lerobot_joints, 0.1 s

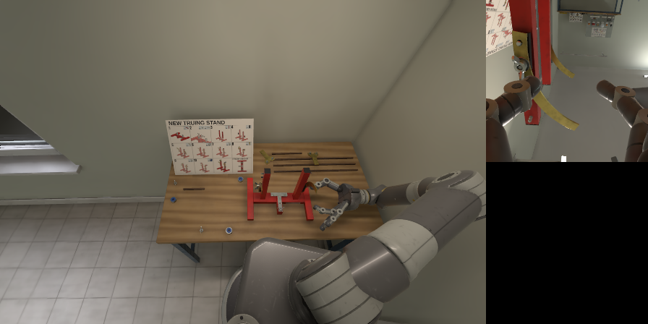R joints 49 82 15 83 -9 116 72, 431 -53 168, -21 98 -1, -98 -21 1, 69, tips 0 -45 175, 30 123 159, 0 48 178, -30 125 157. Torso joints 975. Base. Camera 8 172 982, 54 12 -83, 22 -98 0
{"j1.pos": 49.3, "j2.pos": 82.1, "j3.pos": 15.5, "j4.pos": 83.1, "j5.pos": -9.3, "j6.pos": 116.5, "j7.pos": 72.2, "grip.pos": 46, "thumb_x.pos": 0.0, "thumb_y.pos": -44.7, "thumb_z.pos": 175.2, "index_x.pos": 30.3, "index_y.pos": 122.8, "index_z.pos": 158.8, "middle_x.pos": 0.0, "middle_y.pos": 48.1, "middle_z.pos": 177.7, "ring_x.pos": -30.3, "ring_y.pos": 125.0, "ring_z.pos": 156.5, "t1.pos": 975.2, "forward.pos": 0.0, "left.pos": 0.0, "turn_left.pos": 0.0}

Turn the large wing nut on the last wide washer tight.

{"j1.pos": 47.7, "j2.pos": 83.6, "j3.pos": 16.2, "j4.pos": 79.7, "j5.pos": -9.0, "j6.pos": 118.0, "j7.pos": 72.9, "grip.pos": 48, "thumb_x.pos": 0.0, "thumb_y.pos": -48.7, "thumb_z.pos": 176.2, "index_x.pos": 30.3, "index_y.pos": 125.3, "index_z.pos": 156.4, "middle_x.pos": 0.0, "middle_y.pos": 48.0, "middle_z.pos": 177.8, "ring_x.pos": -30.3, "ring_y.pos": 125.2, "ring_z.pos": 156.1, "t1.pos": 975.1, "forward.pos": 0.1, "left.pos": 0.0, "turn_left.pos": 0.0}
